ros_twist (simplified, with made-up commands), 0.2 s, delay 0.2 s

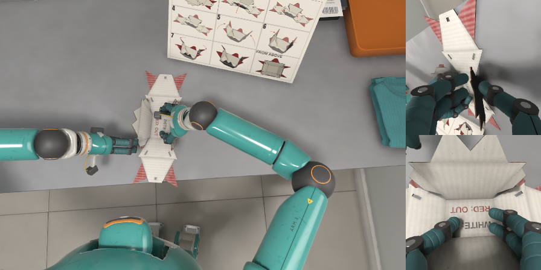R 465 -10 841, 7 53 -84, 100 1 9, 40, tips 0 -28 145, 12 30 146, -12 29 145. L 389 76 894, 21 -54 -81, 27 83 -48, 14, tips 0 16 146, 12 -15 147, -12 -15 146. Base. Camera 242 -149 1772, 21 2 -98, 8 -100 0

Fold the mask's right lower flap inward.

right_twist: {linear: {x: 0.000, y: 0.000, z: 0.000}, angular: {x: 0.00, y: 0.00, z: 0.00}}
right_gripper: {position: 0.043}
right_thumb: {thumb_x: 0.000, thumb_y: 0.000, thumb_z: 0.000}
right_index: {index_x: 0.000, index_y: 0.000, index_z: 0.000}
right_middle: {middle_x: 0.000, middle_y: 0.000, middle_z: 0.000}
left_twist: {linear: {x: -0.022, y: -0.027, z: -0.016}, angular: {x: 0.45, y: -0.70, z: -0.19}}
left_gripper: {position: 0.014}
left_thumb: {thumb_x: 0.000, thumb_y: 0.000, thumb_z: 0.000}
left_index: {index_x: 0.000, index_y: 0.000, index_z: 0.000}
left_middle: {middle_x: 0.000, middle_y: 0.000, middle_z: 0.000}
cmd_vel: {linear: {x: 0.000, y: 0.000}, angular: {z: 0.00}}
